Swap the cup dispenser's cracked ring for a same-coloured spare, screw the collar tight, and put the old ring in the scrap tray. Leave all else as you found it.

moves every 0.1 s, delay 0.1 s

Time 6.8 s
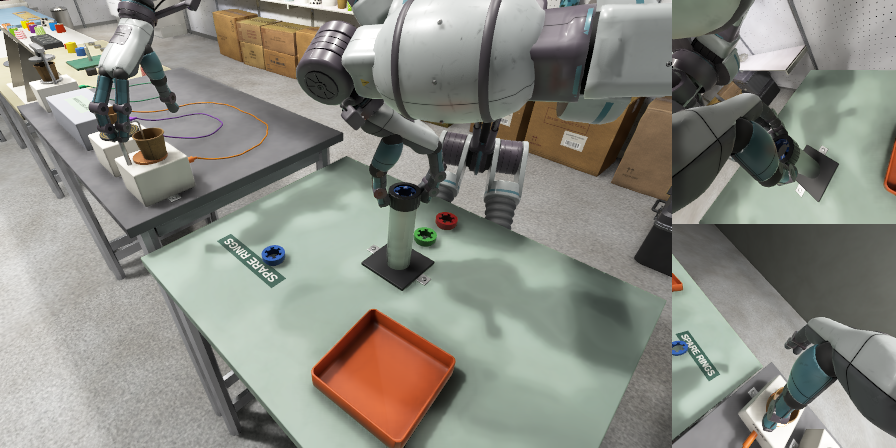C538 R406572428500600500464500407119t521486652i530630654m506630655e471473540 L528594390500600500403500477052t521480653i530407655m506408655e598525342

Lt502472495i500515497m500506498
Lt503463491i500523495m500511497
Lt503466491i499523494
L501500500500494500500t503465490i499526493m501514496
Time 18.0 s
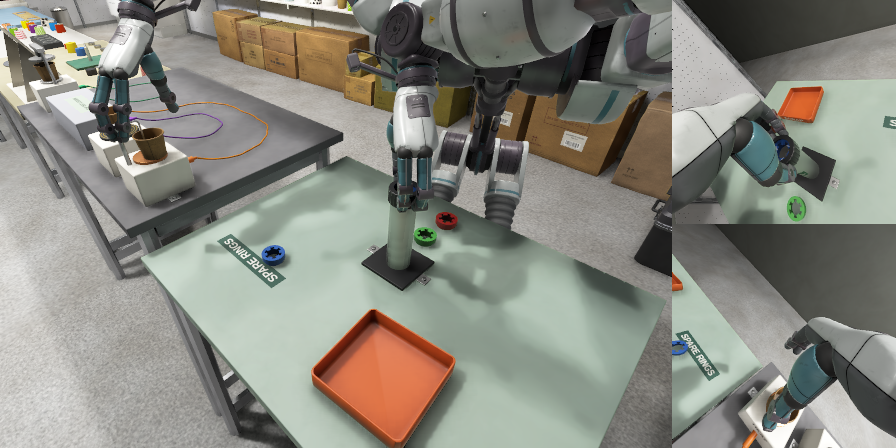C538 R406572428500600500464500407119t521486652i530630654m506630655e471473540 L527592391498600500481499598051t520480653i530408654m505408654e606503349

L500500500500482498500t501501500i500499500
L500500501500506498500t501502500i500499500m500499500
L501501501500529499500t501505500i500494500m500495500
L501501501501544500500t501504500i500493500m501492500e531503487
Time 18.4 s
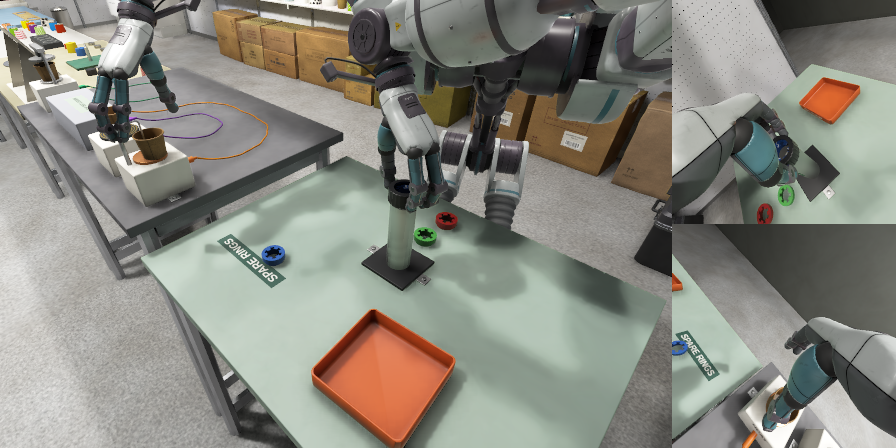C538 R406572428500600500464500407119t521486652i530630654m506630655e471473540 L527592391500600500454500589054t521481653i530406655m505406655e599502351

L501501501501553500500t500502500i500495500m501494500
L501500501500556501500m501498500e554511479
L502500501500556501500t500499500
L502500501501556501500e569523478
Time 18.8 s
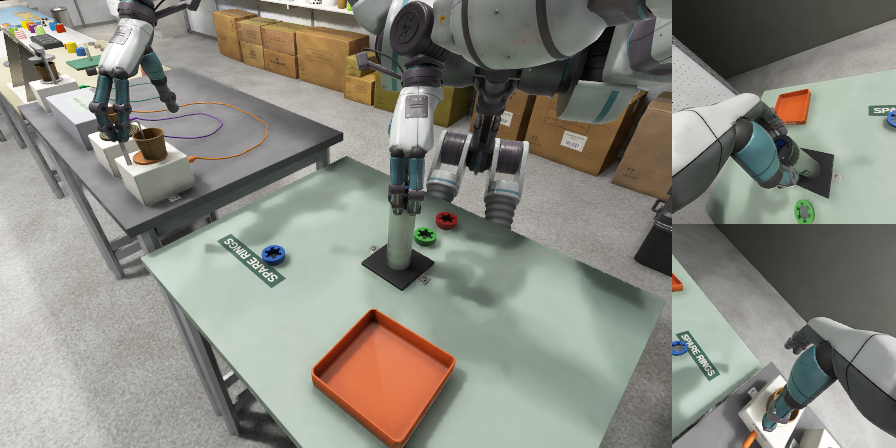C538 R406572428500600500464500407119t521486652i530630654m506630655e471473540 L527593391501600500520500598064t521485653i530400655m506400655e614505346

L502500500501554501500
L502499500501552502500e567533484
L502500500502548502500e559531489
L501500500502544501500e549517495
